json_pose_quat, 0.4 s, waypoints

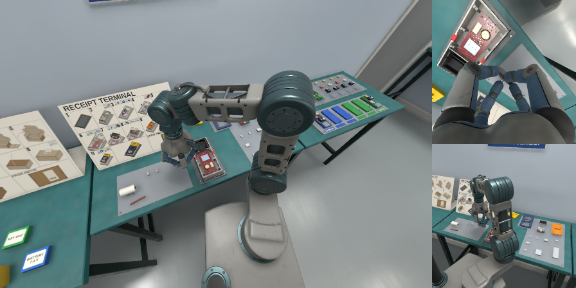R 333 273 109, -1 0 -100, -31 95 1, 38, tips 0 -27 158, 14 0 152, 0 30 158, -15 0 152. Base. Camera 13 158 637, 59 -4 -81, -6 -100 0
{"arm": {"position": [0.333, 0.273, 0.109], "rotation": [0.002, 0.157, -0.988, -0.002], "gripper": 0.038, "thumb": [0.000, -0.027, 0.158], "index": [0.014, 0.000, 0.152], "middle": [0.000, 0.030, 0.158], "ring": [-0.015, 0.000, 0.152]}, "base": [0.000, 0.000, 0.000]}

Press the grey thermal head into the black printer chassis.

{"arm": {"position": [0.409, 0.217, 0.106], "rotation": [0.002, 0.163, -0.987, -0.001], "gripper": 0.023, "thumb": [0.000, -0.017, 0.154], "middle": [0.000, 0.015, 0.152]}}
